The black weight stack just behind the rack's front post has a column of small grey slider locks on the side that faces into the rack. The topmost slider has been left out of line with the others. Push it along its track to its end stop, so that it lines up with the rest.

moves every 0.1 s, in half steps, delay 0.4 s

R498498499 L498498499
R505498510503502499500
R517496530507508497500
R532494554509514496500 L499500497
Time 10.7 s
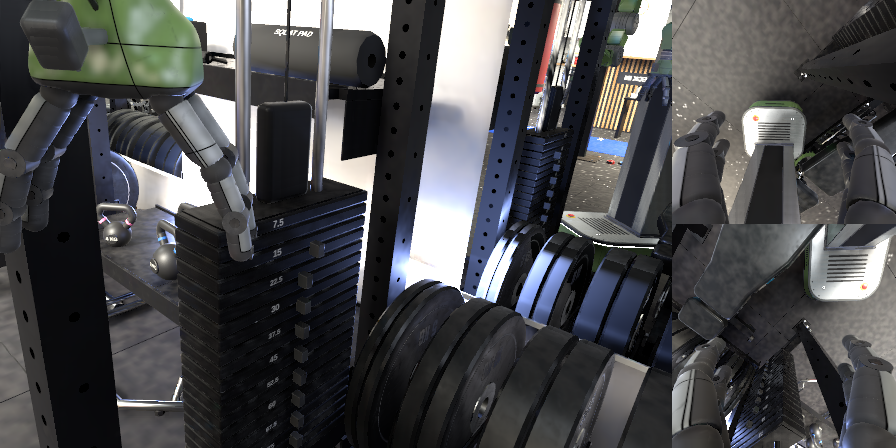C520 R468529328500600500400500492126t518426647i518574647m482574647r482426647e417484273 L386545355500600500600500508126t518574647i518426647m482426647r482574647e340491293

R544492576515518495500
R553490588518520495500
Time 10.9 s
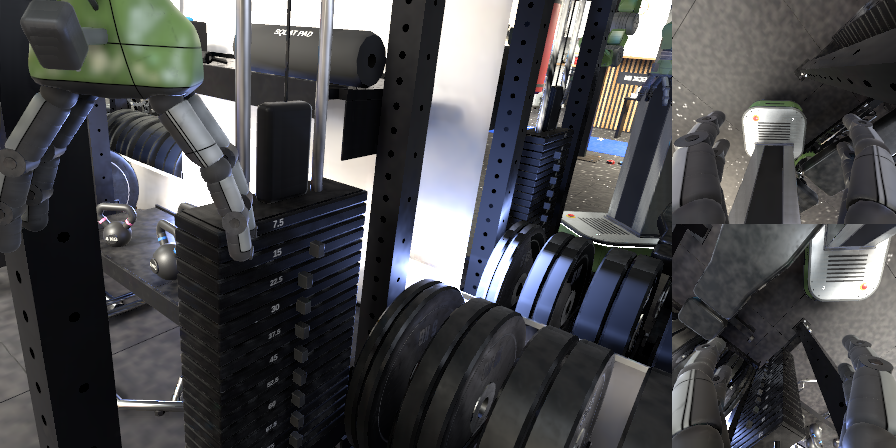C520 R468529329500600500400500493126t518426647i518574647m482574647r482426647e417484273 L386545355500600500600500508126t518574647i518426647m482426647r482574647e340491293

R553490591518520495500
R553490591518522495500
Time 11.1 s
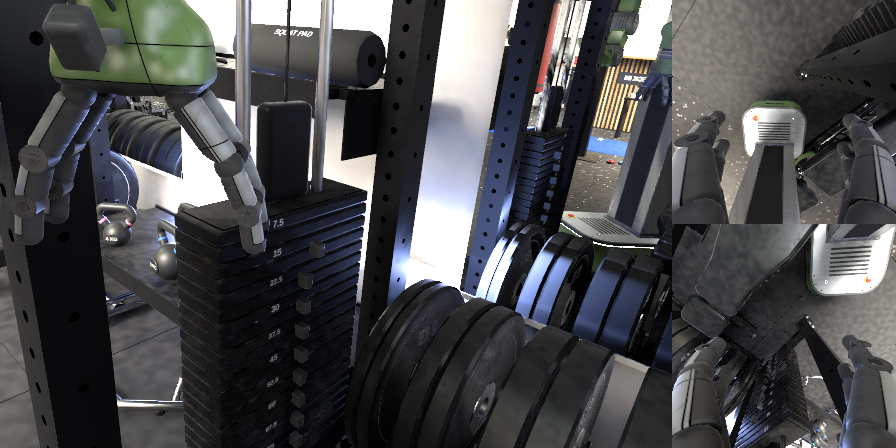C520 R470529331501600502400501495126t518426647i518574647m482574647r482426647e419485275 L385545355500600500600500508126t518574647i518426647m482426647r482574647e340491293

R552490590519522493500
R552488590519520493500
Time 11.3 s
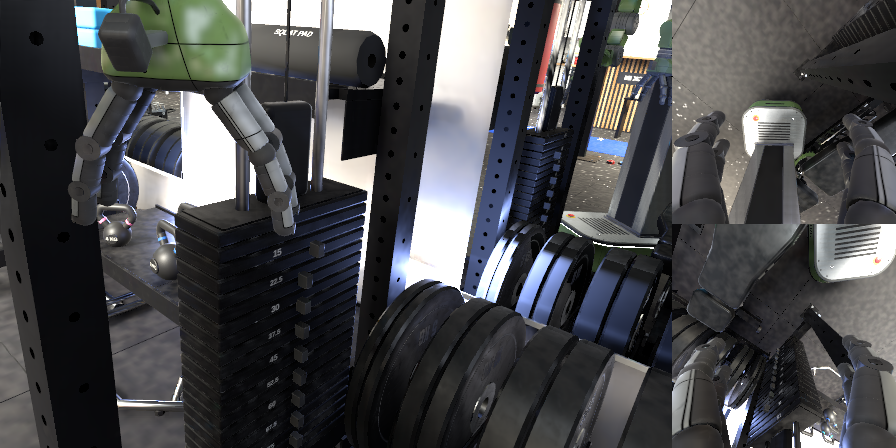C520 R475528340502600507400502502126t518426647i518574647m482574647r482426647e424487280 L386545355500600500600500508126t518574647i518426647m482426647r482574647e340491293

R552488590519522493500
R553490591519522493500
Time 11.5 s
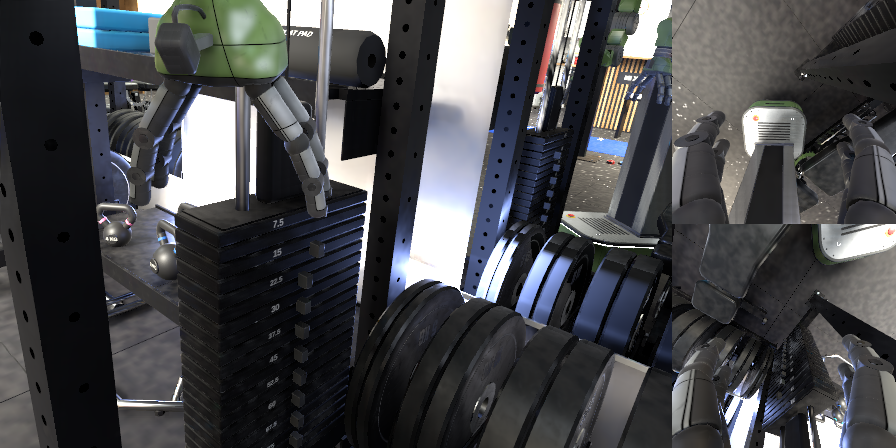C520 R482527353505599514401504511126t518426647i518574647m482574647r482426647e429488287 L386545355500600500600500508126t518574647i518426647m482426647r482574647e340491293

R552490593519522493500
R551490592519522493500
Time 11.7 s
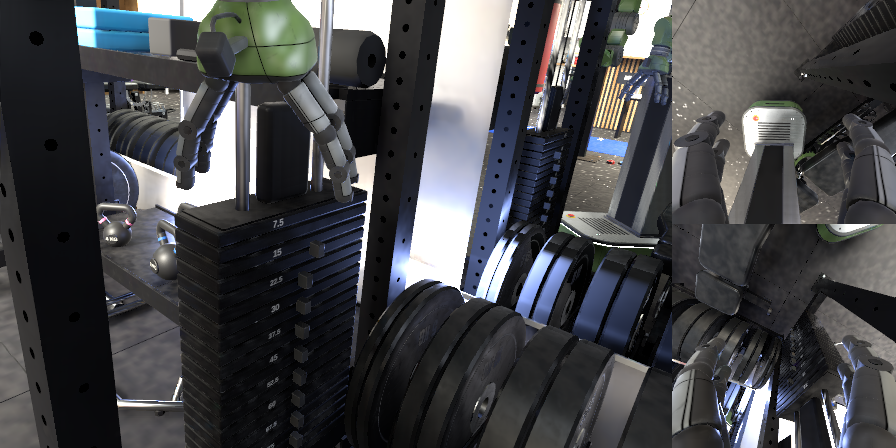C520 R488527363509598519402505520126t518426647i518574647m482574647r482426647e434488293 L386545355500600500600500508126t518574647i518426647m482426647r482574647e340491293

R552490590519522493500
R552490590519520493500
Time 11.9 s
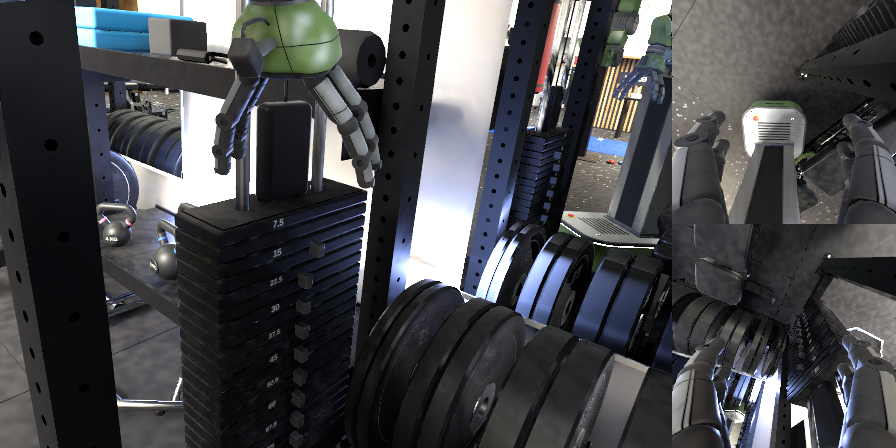C520 R494525373513596524404506528126t518426647i518574647m482574647r482426647e439488299 L386545355500600500600500508126t518574647i518426647m482426647r482574647e340491293

R552488590520520491500
R553490591520522491500
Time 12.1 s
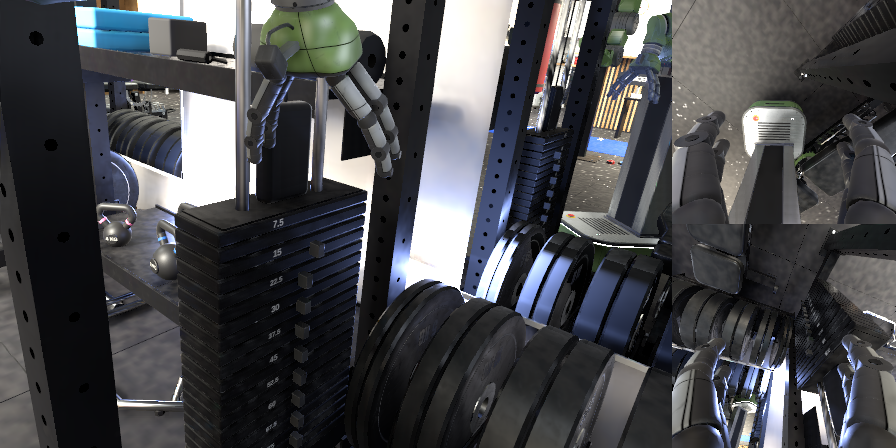C520 R500525383517594529407506536126t518426647i518574647m482574647r482426647e443486305 L386545355500600500600500508126t518574647i518426647m482426647r482574647e340491293

R552490593519522493500
R546490584518520495500
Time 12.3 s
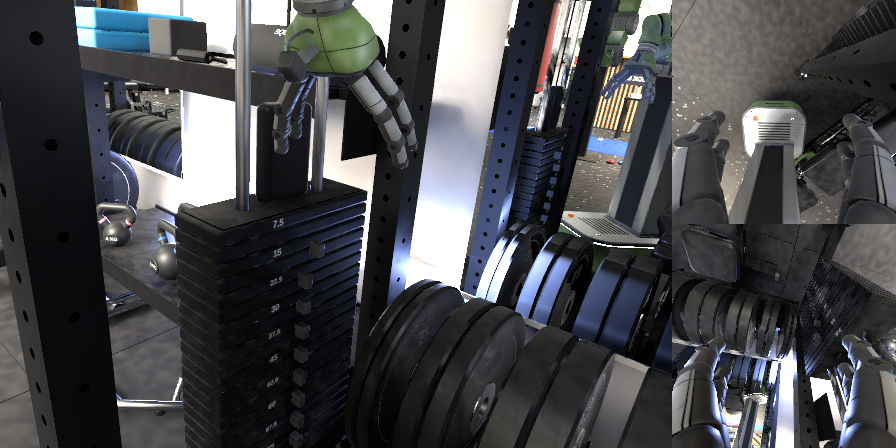C520 R506524393521592533410505544126t518426647i518574647m482574647r482426647e447484311 L386545355500600500600500508126t518574647i518426647m482426647r482574647e340491293

R540492568515516495500
R530494550512512496500
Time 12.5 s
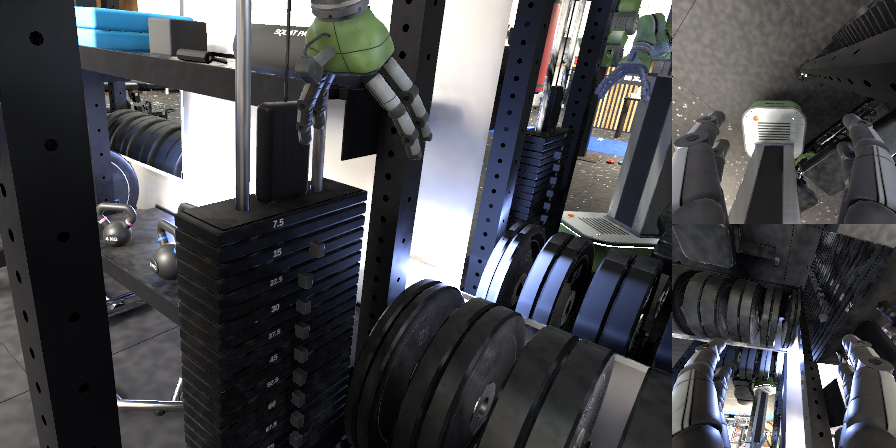C520 R512523404526589537414505551126t518426647i518574647m482574647r482426647e450481317 L386545355500600500600500508126t518574647i518426647m482426647r482574647e340491293

R518492535509510496500
R509494520507506497500
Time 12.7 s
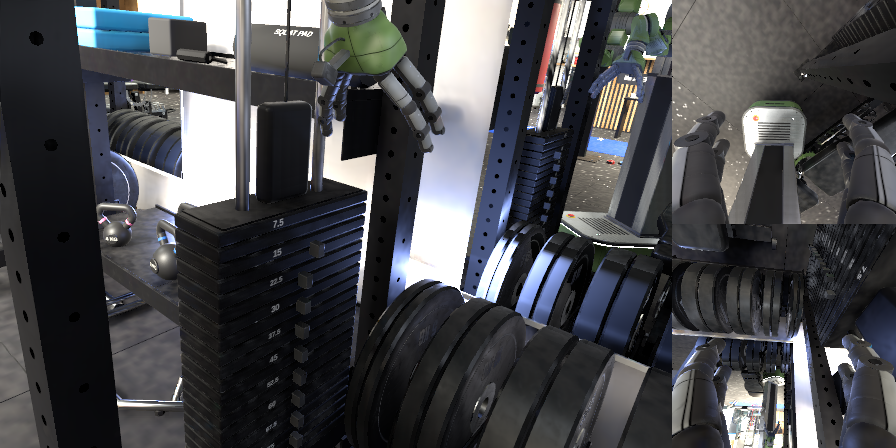C520 R518522414531586540418503558126t518426647i518574647m482574647r482426647e454477324 L386545355500600500600500508126t518574647i518426647m482426647r482574647e340491293

hold
hold
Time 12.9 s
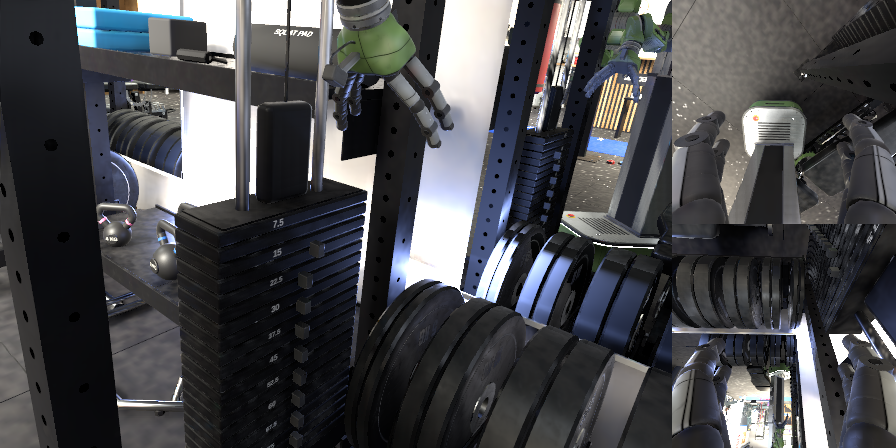C520 R522522421534584542422501562126t518426647i518574647m482574647r482426647e457473329 L386545355500600500600500508126t518574647i518426647m482426647r482574647e340491293

hold
hold
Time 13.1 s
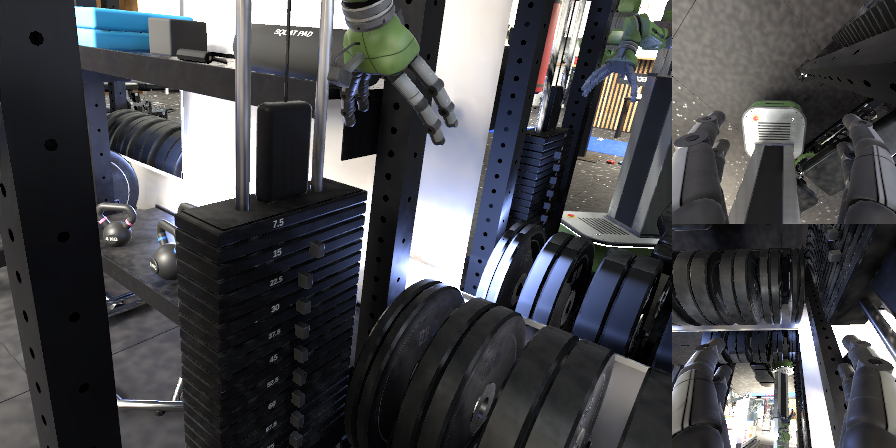C520 R524521425536583543424500565126t518426647i518574647m482574647r482426647e458470332 L386545355500600500600500508126t518574647i518426647m482426647r482574647e340491293

hold
hold
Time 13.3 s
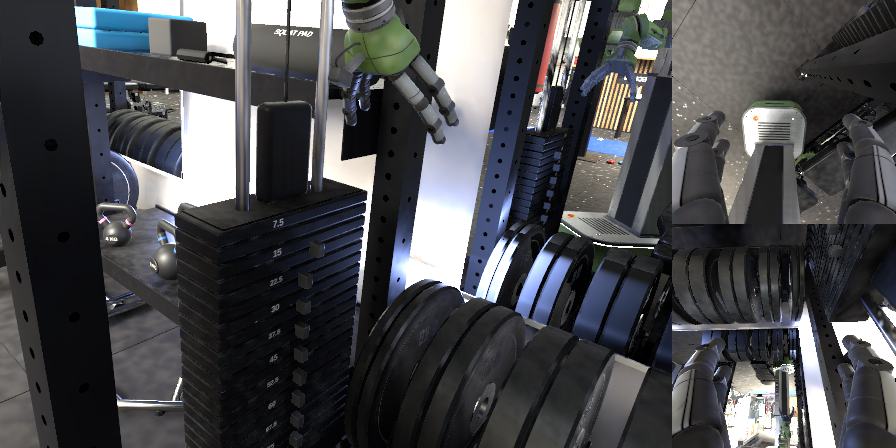C520 R524521425537582544424500565126t518426647i518574647m482574647r482426647e459469333 L386545355500600500600500508126t518574647i518426647m482426647r482574647e340491293

R498496496
hold
R498496496
R498496496
hold
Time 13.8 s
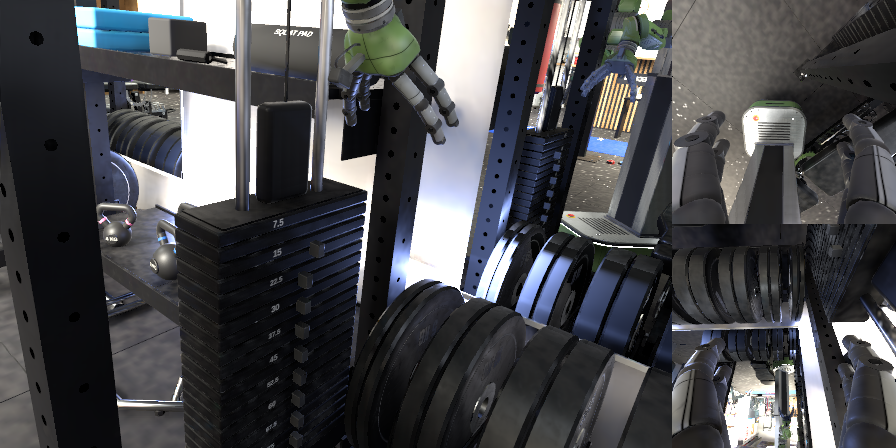C520 R524521425537582544424500565126t518426647i518574647m482574647r482426647e459469333 L386545355500600500600500508126t518574647i518426647m482426647r482574647e340491293

hold
R497504498e501504503 L498506499e501506503
R497514498e501514503 L498516499e501516503
R498526496e501526503 L498526499e502528501
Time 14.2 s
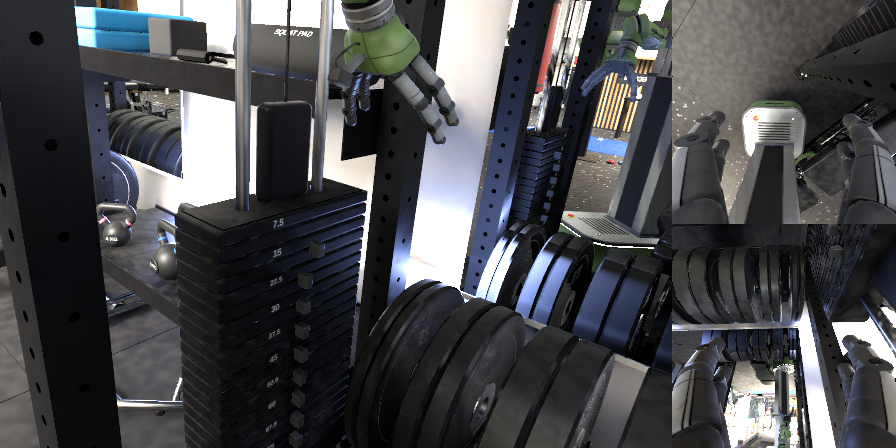C520 R524521425537582544424500565126t518426647i518574647m482574647r482426647e458470333 L386545355500600500600500508126t518574647i518426647m482426647r482574647e340491293

R499534497e501534503 L498536499e502536501
R499544497e501540503 L498544499e500540500
R498548499e501540503 L499550497e500542500
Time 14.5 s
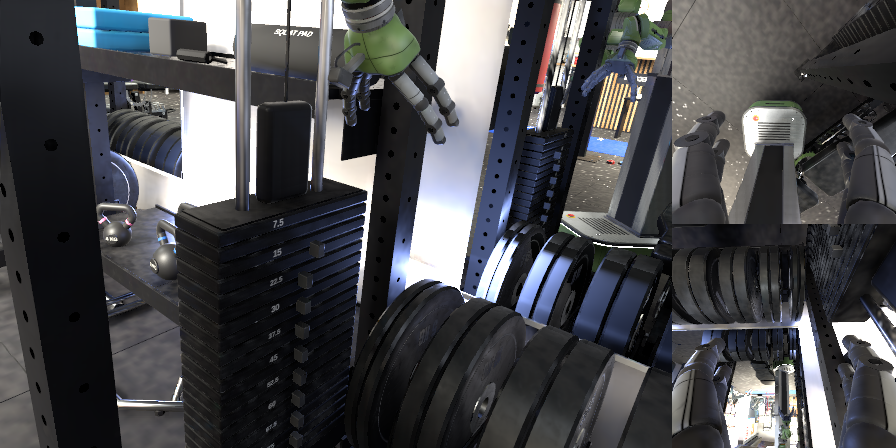C520 R524521425537582544424500565126t518426647i518574647m482574647r482426647e458470333 L386545355500600500600500508126t518574647i518426647m482426647r482574647e340492293

R498542499e501540503 L499544497e500542500
R497540498e501540503 L498542499e502542501
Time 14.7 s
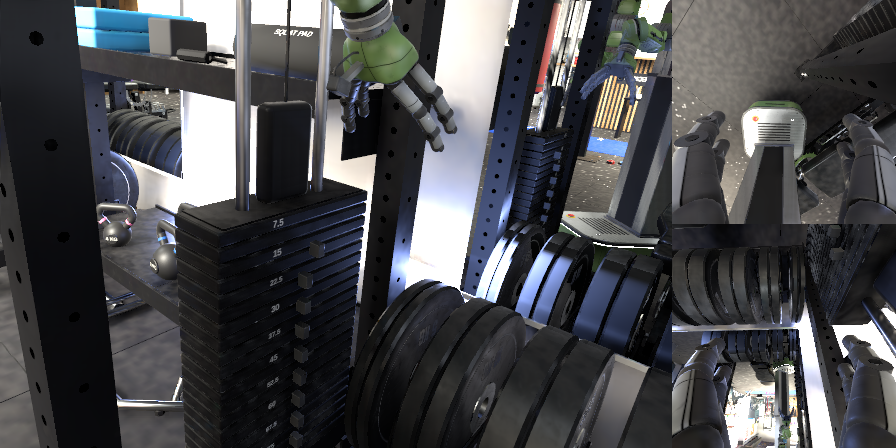C520 R524524425537582544424500565126t518426647i518574647m482574647r482426647e458473333 L386548355500600500600500508126t518574647i518426647m482426647r482574647e340495293

R498540496e501540503 L498542499e502542501
R498540496e501540503 L498542496e502542501
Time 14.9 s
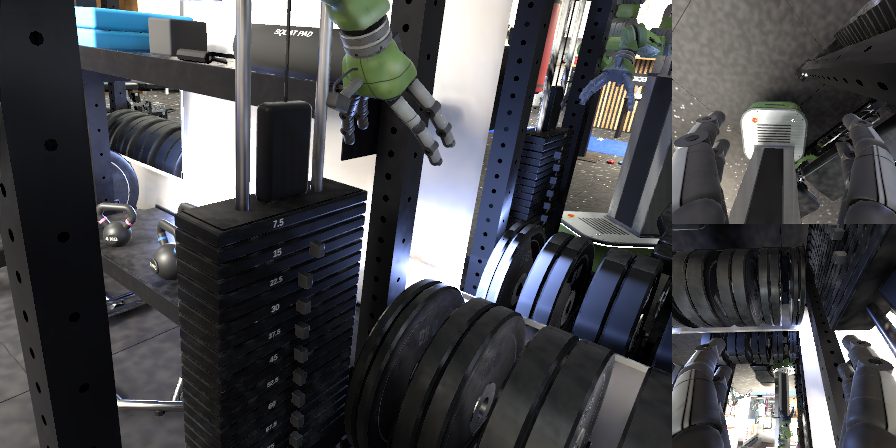C520 R524530425537582544424500565126t518426647i518574647m482574647r482426647e458477333 L386553355500600500600500508126t518574647i518426647m482426647r482574647e340499293

R499536497e501538503 L498536499e502542501
R498538499e501538503 L498538499e501542503
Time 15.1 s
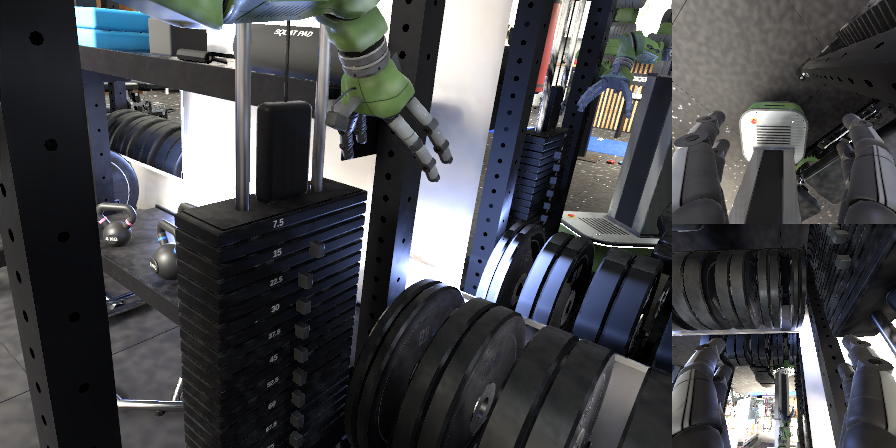C520 R524535425537582544424500565126t518426647i518574647m482574647r482426647e459482333 L386559355500600500600500508126t518574647i518426647m482426647r482574647e340504293

R498540499e501540503 L498542499e502542501
R498540499e501542503 L499542497e502542501
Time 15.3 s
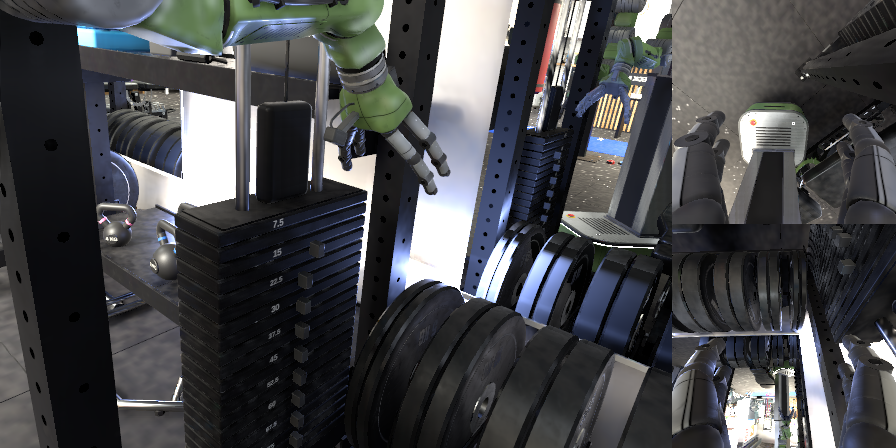C520 R524540425537582544424500565126t518426647i518574647m482574647r482426647e458487333 L386564355500600500600500508126t518574647i518426647m482426647r482574647e340508293

R499538497e502542501 L498540499e502542501
R498538496e502540501 L498540499e502542501
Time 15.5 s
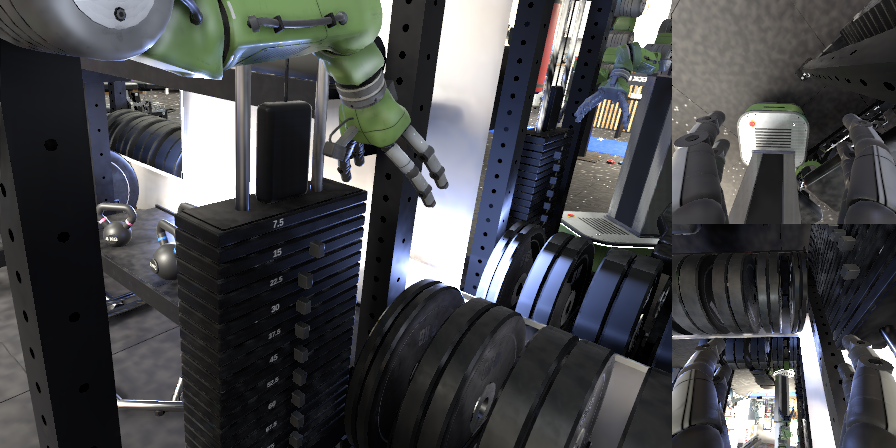C520 R524544425537582544424500565126t518426647i518574647m482574647r482426647e458491333 L385568355500600500600500508126t518574647i518426647m482426647r482574647e340513293

R498538496e502540501 L499540497e502542501
R497538498e501540503 L499538497e502542501
